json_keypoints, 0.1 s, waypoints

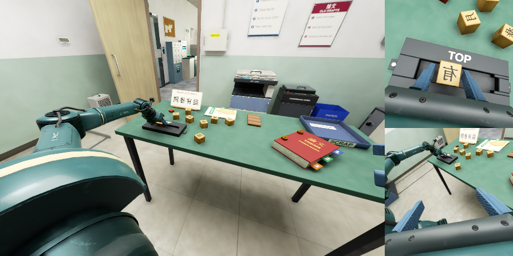R 399 -82 293, 14 87 -46, 97 -21 -11, 110. L 504 663 43, 59 21 -78, 34 -94 0, 57. Base. Camera 98 58 444, 65 55 -53, 65 -76 0
{"right": {"points": [382.7, -187.3, 348.4, 336.0, -68.5, 300.1, 462.2, -96.1, 285.2]}, "left": {"points": [434.0, 637.7, 137.2, 517.5, 626.7, 43.5, 491.2, 699.1, 43.2]}, "base": [0.0, 0.0, 0.000]}

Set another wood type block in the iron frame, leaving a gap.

{"right": {"points": [382.8, -187.3, 348.4, 336.1, -68.5, 300.1, 462.2, -96.1, 285.1]}, "left": {"points": [434.4, 636.6, 158.5, 517.8, 624.4, 64.8, 492.0, 696.9, 64.0]}}
